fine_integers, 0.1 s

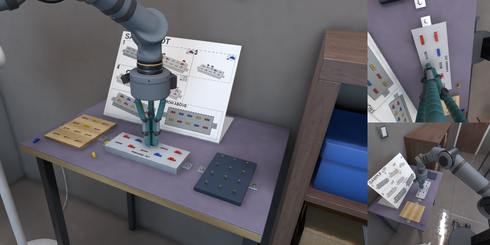R 653 -225 34, 0 0 -100, -86 -51 0, 8. Base. Camera 88 -580 441, 81 37 -46, 43 -90 4
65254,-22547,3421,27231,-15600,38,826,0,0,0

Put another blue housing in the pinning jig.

65255,-22546,3321,27235,-15593,46,2326,0,23,-1
